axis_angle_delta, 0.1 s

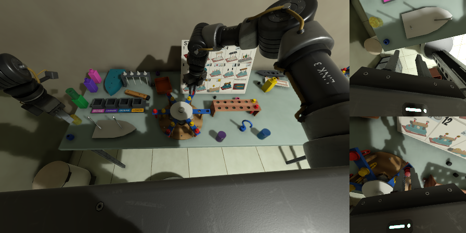R 609 -137 926, 0 1 -100, 47 -88 -1, 15. L 409 400 1033, 0 0 -100, -48 -87 0, 44. Base. Camera 119 -4 1447, 54 -4 -84, -7 -100 0

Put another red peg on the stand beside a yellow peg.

right position: 0.1 0.0 -0.3; rotation: 0.08 -0.99 -0.11 0.1; gripper: 0.8
left position: 0.0 0.0 0.0
base: 0.0 0.0 0.0
